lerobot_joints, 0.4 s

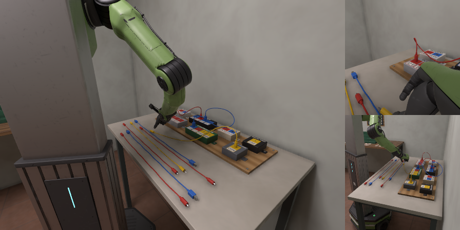R joints -45 35 99 1 76, 271 -298 862, 34 48 -81, 88 -46 10, 13, tips 15 27 125, 15 66 126, 7 44 74, -10 40 66. Torso joints 867. Base. Camera -617 -306 1258, 93 -9 -36, -11 -99 -2
{"j1.pos": -44.6, "j2.pos": 34.9, "j3.pos": 99.3, "j4.pos": 1.2, "j5.pos": 75.6, "grip.pos": 14, "thumb_x.pos": 15.0, "thumb_y.pos": 26.9, "thumb_z.pos": 124.7, "index_x.pos": 15.3, "index_y.pos": 66.2, "index_z.pos": 125.5, "middle_x.pos": 6.7, "middle_y.pos": 43.7, "middle_z.pos": 74.3, "ring_x.pos": -10.2, "ring_y.pos": 40.1, "ring_z.pos": 65.7, "t1.pos": 867.1, "forward.pos": 0.0, "left.pos": 0.0, "turn_left.pos": 0.0}

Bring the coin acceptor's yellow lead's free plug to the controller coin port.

{"j1.pos": -43.0, "j2.pos": 29.7, "j3.pos": 98.0, "j4.pos": 0.1, "j5.pos": 79.5, "grip.pos": 14, "thumb_x.pos": 15.0, "thumb_y.pos": 26.9, "thumb_z.pos": 124.5, "index_x.pos": 15.3, "index_y.pos": 66.0, "index_z.pos": 125.5, "middle_x.pos": 6.6, "middle_y.pos": 43.5, "middle_z.pos": 73.9, "ring_x.pos": -10.2, "ring_y.pos": 40.1, "ring_z.pos": 65.3, "t1.pos": 867.0, "forward.pos": 0.0, "left.pos": 0.0, "turn_left.pos": 0.0}
